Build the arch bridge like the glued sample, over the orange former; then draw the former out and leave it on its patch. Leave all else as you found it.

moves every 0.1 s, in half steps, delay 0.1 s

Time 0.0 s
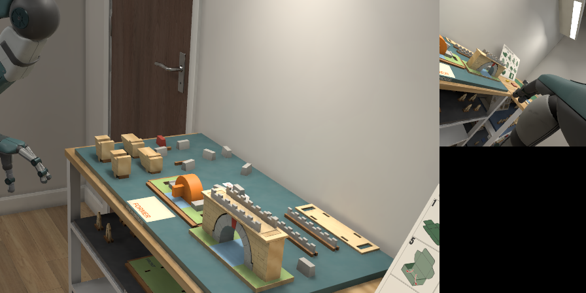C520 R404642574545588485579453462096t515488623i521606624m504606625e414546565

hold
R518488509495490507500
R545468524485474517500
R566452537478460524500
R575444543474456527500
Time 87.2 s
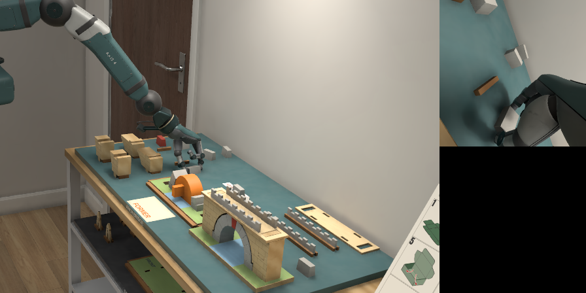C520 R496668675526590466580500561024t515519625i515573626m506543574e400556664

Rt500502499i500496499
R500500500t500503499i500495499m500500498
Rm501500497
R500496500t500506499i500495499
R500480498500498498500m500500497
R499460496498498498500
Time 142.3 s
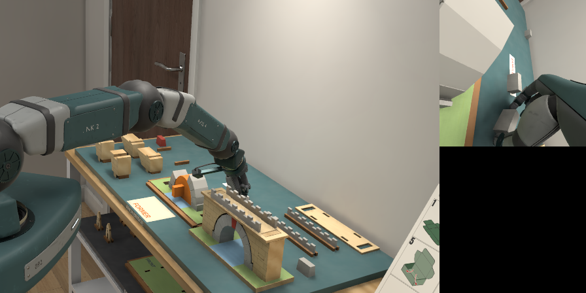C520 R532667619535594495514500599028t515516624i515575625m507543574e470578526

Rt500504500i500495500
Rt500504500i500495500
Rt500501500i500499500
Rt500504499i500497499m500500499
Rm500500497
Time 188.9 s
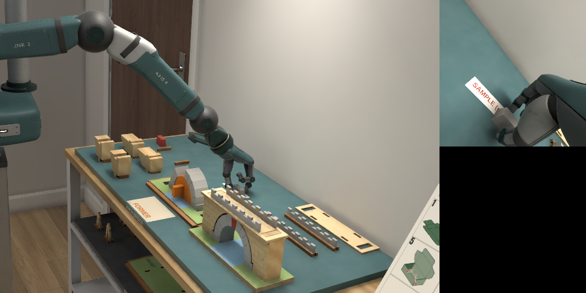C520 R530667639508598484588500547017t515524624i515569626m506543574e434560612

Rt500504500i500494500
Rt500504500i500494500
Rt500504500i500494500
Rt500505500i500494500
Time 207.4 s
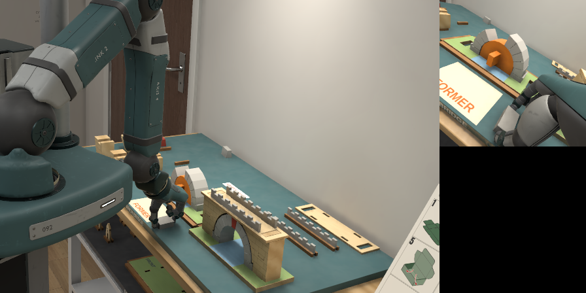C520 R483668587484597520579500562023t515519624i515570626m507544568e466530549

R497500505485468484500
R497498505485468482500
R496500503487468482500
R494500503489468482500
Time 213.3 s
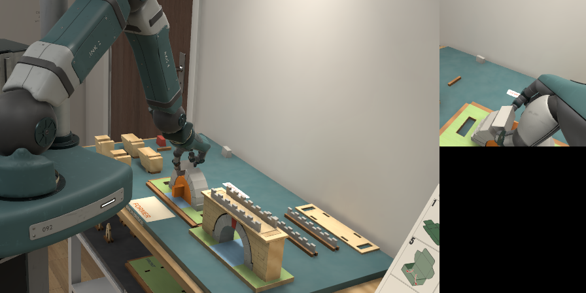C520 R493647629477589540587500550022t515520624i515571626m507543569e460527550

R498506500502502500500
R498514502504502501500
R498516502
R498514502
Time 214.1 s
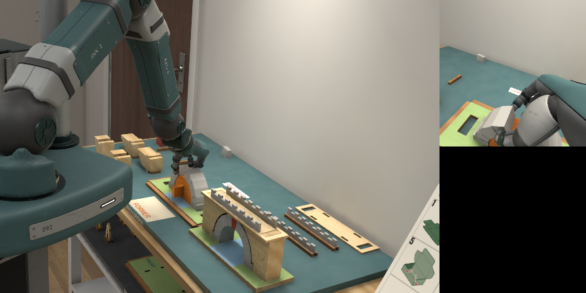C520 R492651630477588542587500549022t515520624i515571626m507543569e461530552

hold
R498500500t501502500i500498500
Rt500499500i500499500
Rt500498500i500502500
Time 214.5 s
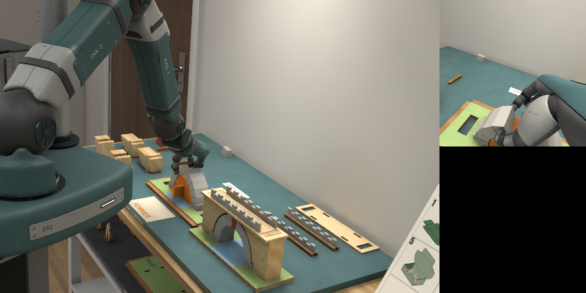C520 R492651630477588542587500549023t515520624i515571626m507543569e461530552

Rt500496500i500504500
Rt500491500i500511500m500500501
Rt500493500m500500503
Rt500496500i500506500m500500504
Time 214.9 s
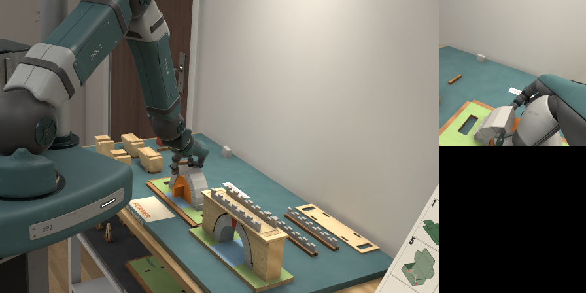C520 R492651630477588542587500549029t515516624i515576626m507543569e461530552

hold
R501492496t500501500m499500502
R504476491500502500500m499500502
R509452482t500513500i500489500
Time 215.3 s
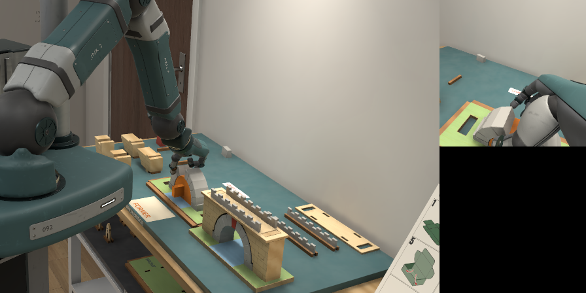C520 R492650629477588542587500549036t515512624i515582626m506543573e460529552

R514430475498502498500m500500501
R522424464495502497500i500489499
R531432446493504495500t500504500m500500499
R542450427493508497500t500502500m500501500
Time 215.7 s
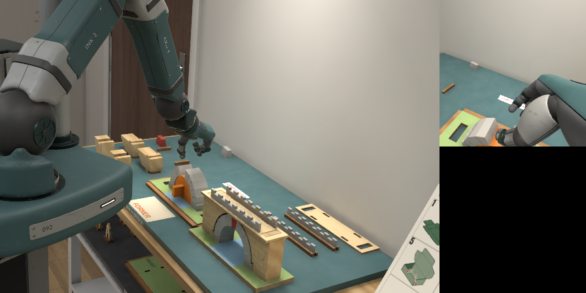C520 R496635623479589541588499547018t515524624i515571625m506543574e458519543

R548470416493510497500t500500499i500497500
R551484412495512497500t500502499i500496499m500500498
R553490409495514497500i500499500m500499500
R555492409493514497500t500503500i500498500m500500498
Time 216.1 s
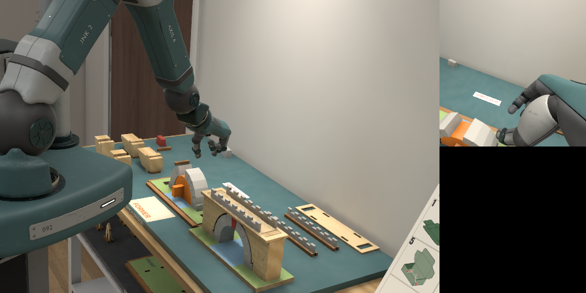C520 R507629604485591539592498540016t515525624i515567625m506544573e459511532

R557494409493514497500m500500498
R555496409493514497500t500498501i500502501m500500501
R554494407493514497500t500498501i500502501m500500502
R556492407493516497500i500502500
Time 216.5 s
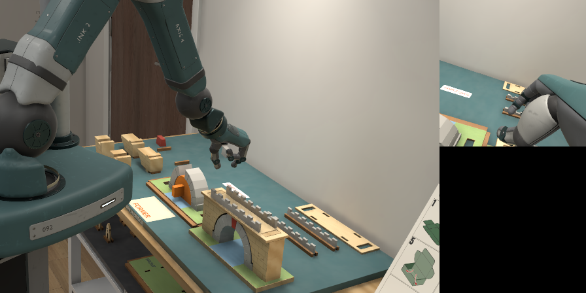C520 R518628585491593536596498530015t515526624i515568625m506543572e462507523

R556492407494516499500
R556494407492516499500
R556494407492516499500
R556494407494518499500
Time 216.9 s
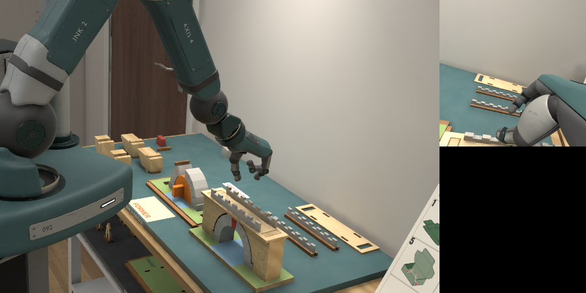C520 R529627568495594533598498519016t515525625i516569625m506544574e464505515

R554494405494518499500
R554492405494516499500
R556492407494516499500
R556494407494516499500
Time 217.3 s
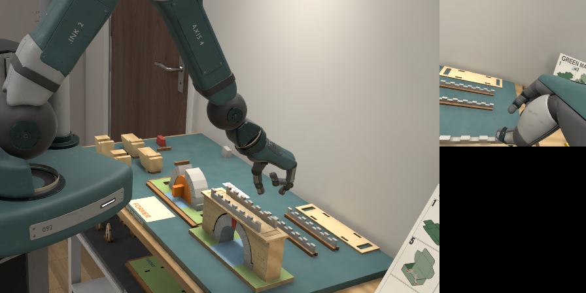C520 R542625546500596528600499505017t515525625i516569625m506544574e466504507

R556494405492516499500
R554494405492514499500
R554492405494514501500
R554492405494516501500
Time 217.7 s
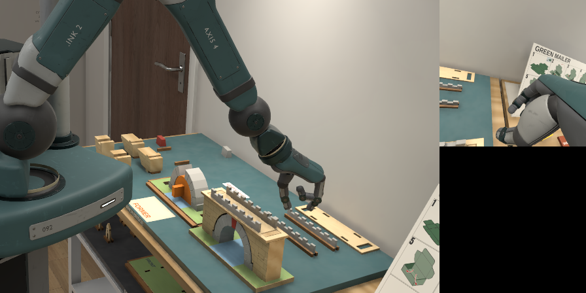C520 R554624526503597523600499493017t515525625i516569625m506544574e469505501

R554494405494514501500
R554494405494512501500
R554494405494512501500
R554492407494512501500
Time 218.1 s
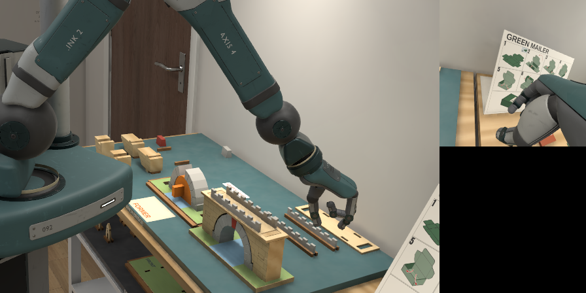C520 R566622506504598519599499483017t515525625i516569625m506544574e474507494

R553492409494510501500
R538494430494508501500
R518498464
hold
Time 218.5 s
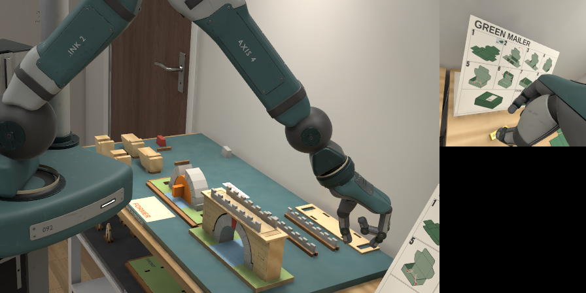C520 R575621490503599515597500476017t515525625i516569625m506544574e479510488

hold
hold
R500500498500500500500 B500500496
B500500485
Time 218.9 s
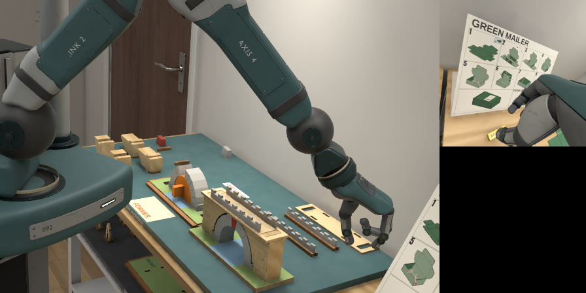C520 R575621490504599515597500476017t515525625i516569625m506544574e479510488

B500500468
R500500498 B500500451
R499500496 B500500440
B500500434
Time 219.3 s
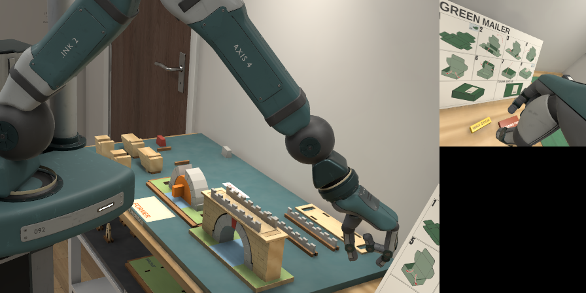C520 R573621472505599514594500466017t515525625i516569625m506544574e478510482

B500500432
B500500436
B500500444
B500500457
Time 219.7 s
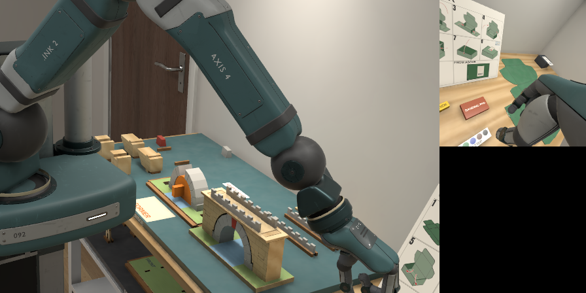C520 R565621441508599513585500448017t515525625i516569625m506544574e473510470

B500500472
R500500502 B500500488
R501500504 B496500498
R500500502 B488500502
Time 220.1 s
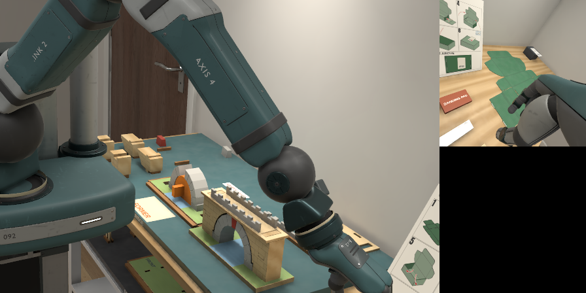C520 R560621431509599512581500442017t515525625i516569625m506544574e470510465

B479500501
B471500501
B464500500
B457500500
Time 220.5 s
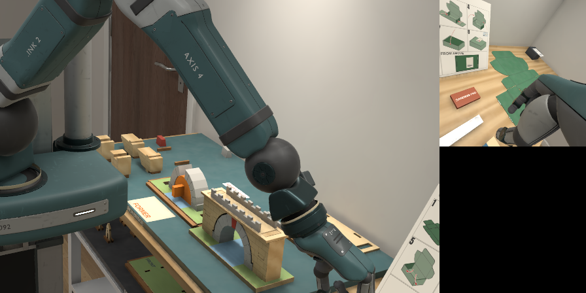C520 R555621440509599512581500442017t515525625i516569625m506544574e466510472

B450500500
B444500500
B440500500
B436500500
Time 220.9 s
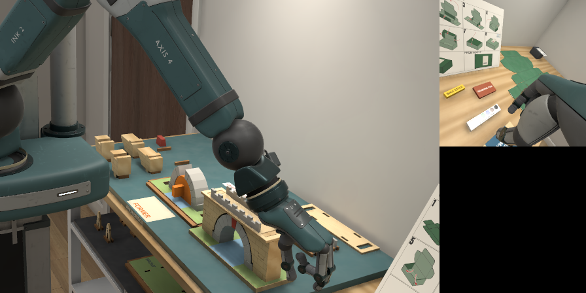C520 R543621459509599512581500442017t515525625i516569625m506544574e455510490

B433500500
B431500500
B430500500
B430500501
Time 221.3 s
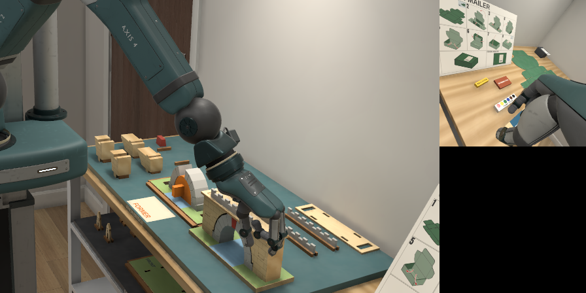C520 R527621484509599512581500442017t515525625i516569625m506544574e440510515

B431500501
B434500500
B437500500
B441500500
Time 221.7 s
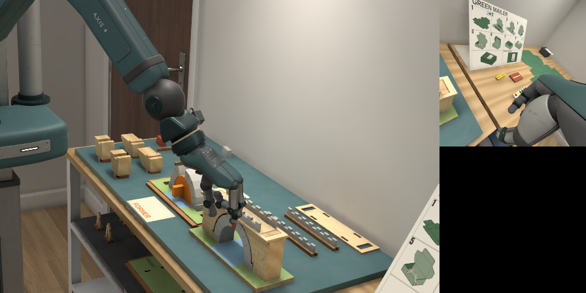C520 R512621510509599512581500442017t515525625i516569625m506544574e424510540

B446500500
B453500500
B459500500
B466500500
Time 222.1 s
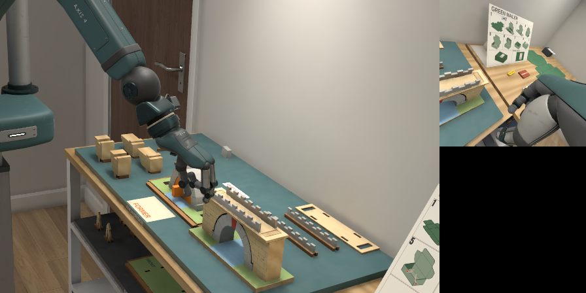C520 R500621529509599512581500442017t515525625i516569625m506544574e411510560

B474500500
B482500500
B491500500
B498500502
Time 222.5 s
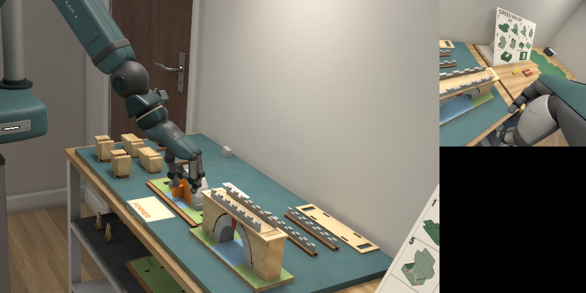C520 R494621538509599512581500442017t515525625i516569625m506544574e405510571

B500500509
B500500519
B500500530
B500500539
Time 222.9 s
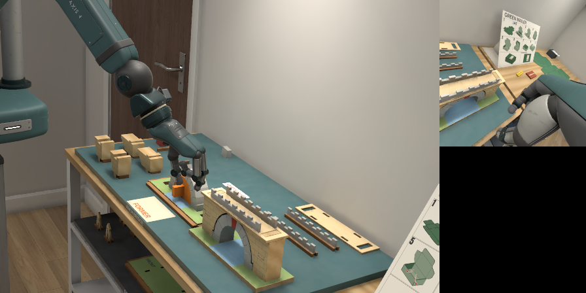C520 R497621543508599513584500445017t515525625i516569625m506544574e405510573

R500500500 B500500548
R500500502 B500500555
B500500562
B500500568
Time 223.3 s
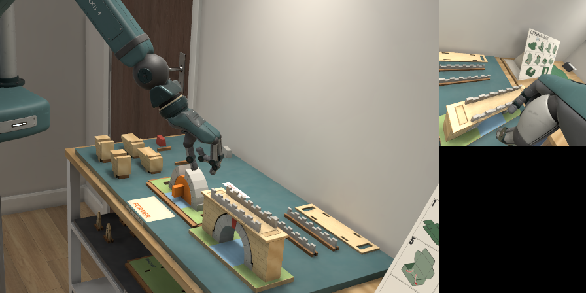C520 R505621567506599514591500459017t515525625i516569625m506544574e409510581

R500500500 B500500573
B500500576
B500500578
B500500580
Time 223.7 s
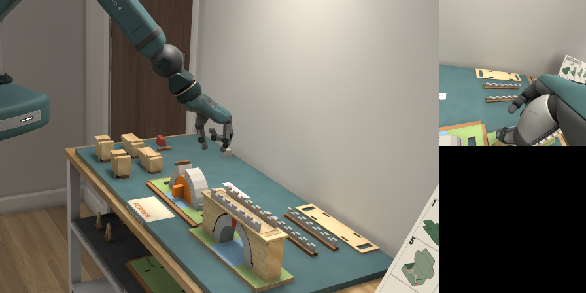C520 R509621602503599515598500480017t515525625i516569625m506544574e413510595

B500500580
B500500578
B500500576
B500500572
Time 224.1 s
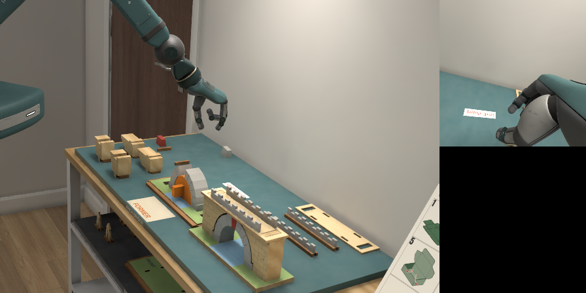C520 R505621641499599515600500504017t515525625i516569625m506544574e414510610

B500500566
B500500560
B500500553
B500500545
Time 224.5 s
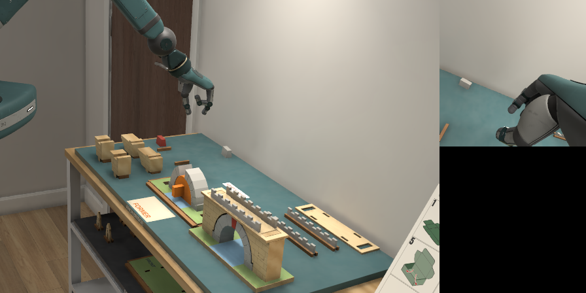C520 R495621671496599515597500524017t515525625i516569625m506544574e411510623

B500500536
R500500498 B500500527
B500500517
R502500498 B500500508
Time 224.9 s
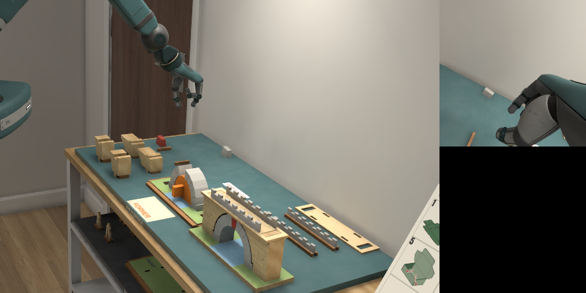C520 R488621685495599514594500533017t515525625i516569625m506544574e409510630

hold
hold
R505490503
R512484508
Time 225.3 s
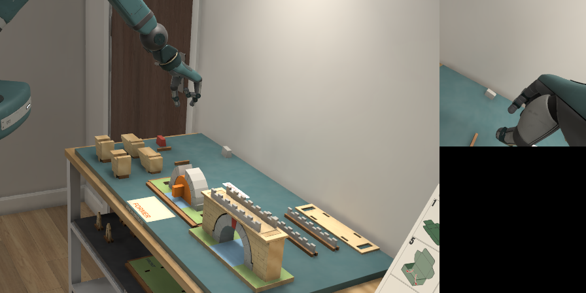C520 R488621686495599514594500534017t515525625i516569625m506544574e409510631

R528504519
R546534532
R558554542
R563560544
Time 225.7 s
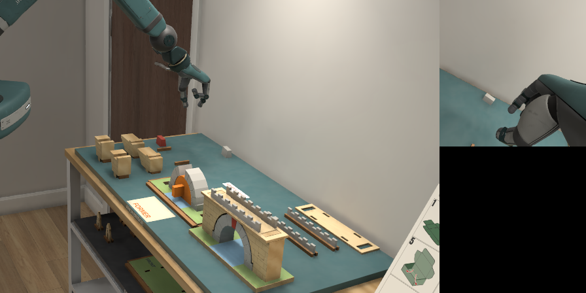C520 R495624691494599514594500534017t515525625i516569625m506544574e413515634

R563562544
R563562544
R561564544
R561564544502500498500
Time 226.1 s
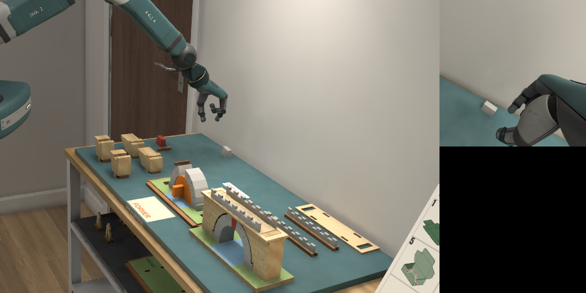C520 R509638701494599514594501534017t515525625i516569625m506544574e425531642

R560562542
R556562539
R542556531500500500500
R528546521
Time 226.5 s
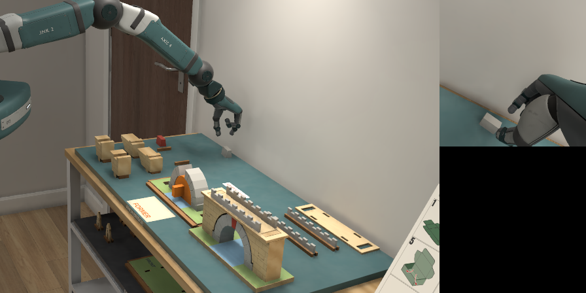C520 R521652710494599514594501535016t515525625i516569625m506544574e433553648

R514526510502500498500
R505510503
hold
hold
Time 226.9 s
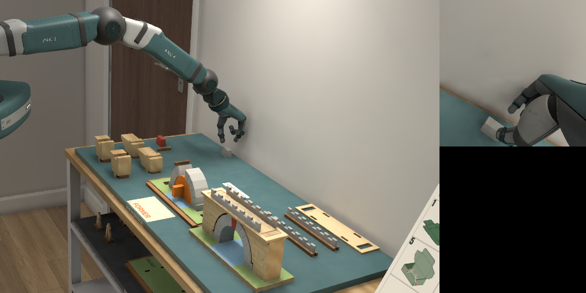C520 R524656712494599515594500535016t515525625i516569625m506544574e435563649

hold
R500498498
R500510500
R499532504500498500500
R497544507
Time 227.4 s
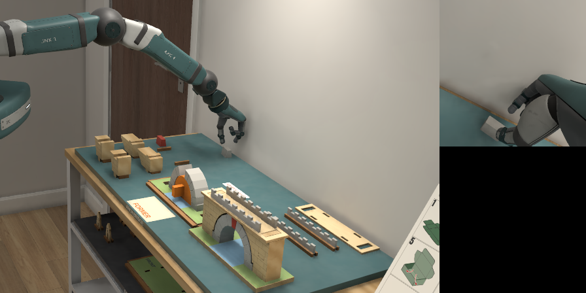C520 R524658712494599515594500535016t515525625i516569625m506544574e435564649

R497540505
R496528503
R498520502
R498514502
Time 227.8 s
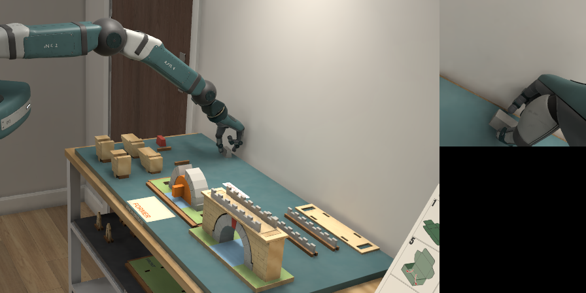C520 R523666713494599515593500535016t515525625i516569625m506544574e436570650

R500506502
hold
hold
Rt500506500i499496500
hold
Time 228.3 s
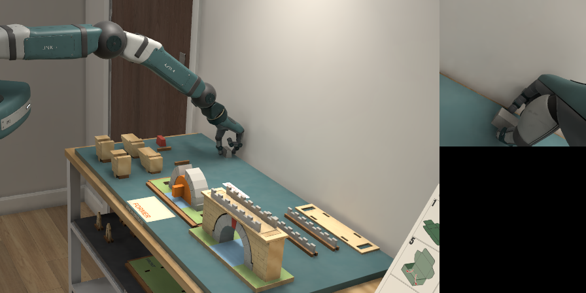C520 R523667714494599515593500536016t515525625i516569625m506544574e436572650

Rt500506500i500496500
Rt500505500i500495500
Rt500505500i500495500
Rt500505500i500495500
